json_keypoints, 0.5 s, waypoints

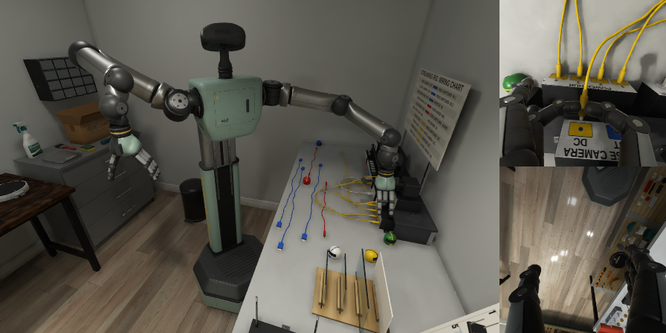R 270 -469 366, 0 0 -100, 42 91 0, 126, tips 0 -75 145, 23 74 147, 0 74 147, -23 74 147. L 615 491 93, 10 7 -99, -67 74 -2, 3, tips 0 11 128, 23 -78 145, 0 -9 130, -23 -78 145. Base. Camera 1086 -478 764, -77 44 -46, 51 86 -2
{"right": {"points": [270.2, -469.1, 486.5, 238.7, -535.1, 366.5, 300.5, -402.7, 366.5], "thumb": [0.0, -75.3, 145.1], "index": [23.0, 73.7, 146.7], "middle": [0.0, 73.7, 146.7], "ring": [-23.0, 73.7, 146.7]}, "left": {"points": [603.2, 483.5, 212.2, 607.3, 499.9, 92.8, 622.7, 482.9, 93.2], "thumb": [0.0, 11.3, 128.4], "index": [23.0, -78.2, 144.6], "middle": [0.0, -9.4, 129.9], "ring": [-23.0, -78.3, 144.8]}, "base": [0.0, 0.0, 0.000]}

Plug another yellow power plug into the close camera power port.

{"right": {"points": [270.0, -469.2, 486.4, 238.8, -535.2, 366.4, 300.6, -402.8, 366.5], "middle": [0.0, 73.6, 146.8], "ring": [-23.0, 73.6, 146.8]}, "left": {"points": [617.5, 496.3, 214.7, 618.4, 506.4, 94.7, 632.2, 491.9, 95.3], "thumb": [0.0, 0.4, 121.4], "index": [23.0, -76.7, 145.6], "middle": [0.0, 9.1, 117.5], "ring": [-23.0, -76.2, 145.9]}, "base": [0.1, 0.1, 0.000]}
